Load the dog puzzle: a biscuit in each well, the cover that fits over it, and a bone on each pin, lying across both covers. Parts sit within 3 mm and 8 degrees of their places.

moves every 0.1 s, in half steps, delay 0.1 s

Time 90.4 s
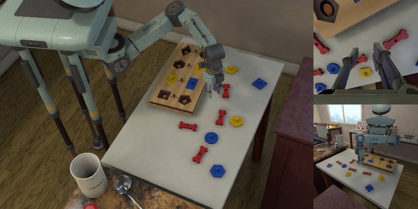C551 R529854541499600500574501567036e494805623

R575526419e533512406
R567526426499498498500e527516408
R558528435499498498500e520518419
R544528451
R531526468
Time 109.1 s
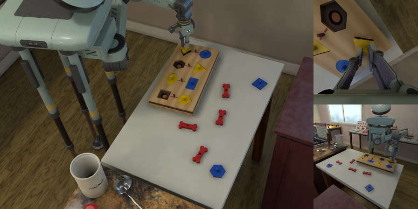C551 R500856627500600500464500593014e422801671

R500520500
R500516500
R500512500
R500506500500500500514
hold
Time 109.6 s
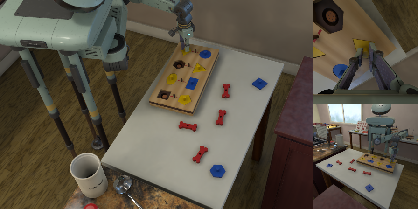C551 R500860627500600500464500593014e422803672

hold
hold
hold
hold
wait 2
R500480500
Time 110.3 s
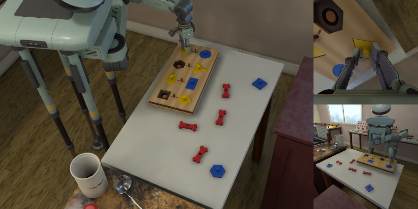C551 R500860627500600500464500593028e422803672

R503458497
R521448486
R543454472500500500508
R569470455e592500485
R586488443e611508478
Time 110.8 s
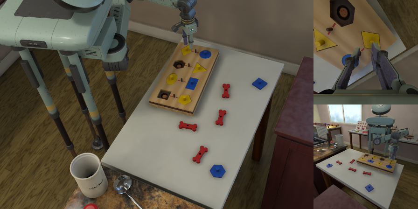C551 R506850623500600500464500593029e427799670

R596500435
R595504437
R596504435e603494449
R598506436e597496445
R597508437e593502440
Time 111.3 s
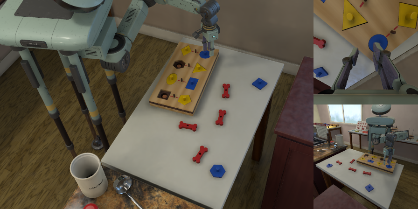C551 R530850606499600500464500593036e456800661

R595512437e590508435
R597514437e588512429
R597514437e582514425
R598514436e579518417
R595518439501502497500e571520412
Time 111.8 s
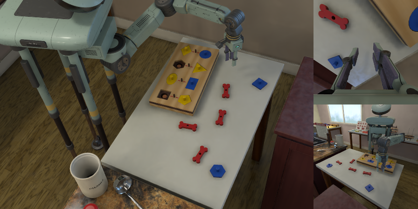C551 R555853589499600500464500593036e480802642

R595522439e569524402
R593524440e563526395
R585526445e553526397
R573526453
R554530466
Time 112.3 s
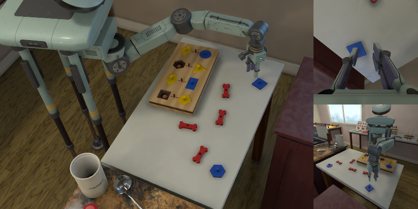C551 R579858574499600500465499594036e498808616

R536530481
R519518493
hold
R501500502499500498500
R501500502
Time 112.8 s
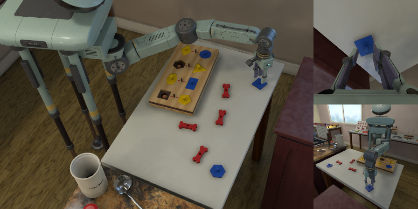C551 R585863570500600500465500594036e502813603

hold
hold
R500516500
R501532502
R501534502
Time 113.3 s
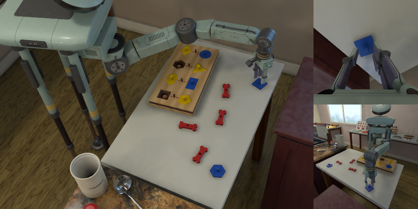C551 R585865570500600500465500594036e502814604

R500522500500500500473
R500510500
hold
R500502500
hold
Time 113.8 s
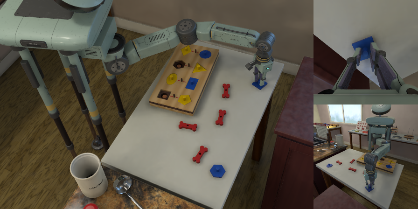C551 R585870570500600500465500594017e502816606

hold
R497482499
R489462498500504500500
R462452494500512500500e483464536
R433456491500518500500e472460565
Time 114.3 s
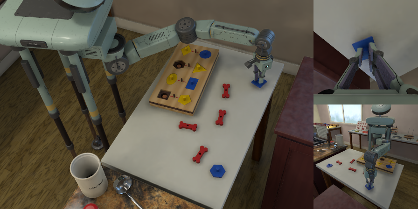C551 R583865570500600500467500594013e502815606

R410462491500524500500e464464580
R396466488499528503500e459468578
R390470488499530503500e460470569
R387474486499532504500e460474561
R389478486499532504500e462480554
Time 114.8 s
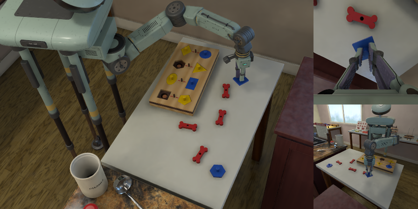C551 R559855567501600500490500599013e492805625

R387480485501532502500e462482549
R389482486501530502500e465486544
R391484485499530503500e468488536
R388486484499532503500e468490535
R389486486501532502500e472492529
